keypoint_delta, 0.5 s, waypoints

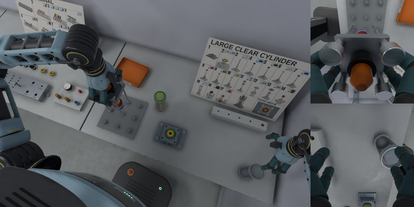R 393 716 83, 0 100 0, -35 0 -94, 101, tips 18 -58 131, 19 58 131, -19 58 131, -19 -58 131. L -176 539 268, 0 100 0, 35 0 94, 69, tips 18 42 131, 19 -43 131, -19 -43 131, -19 42 131. Base. Camera 886, -4 93 38, 100 5 0

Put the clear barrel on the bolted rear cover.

R483500478496500485506500514t500506500i500492500m500492500r500508500 L499497500496500485506500514t500468493i500549484m500549484r500452484 B500500500
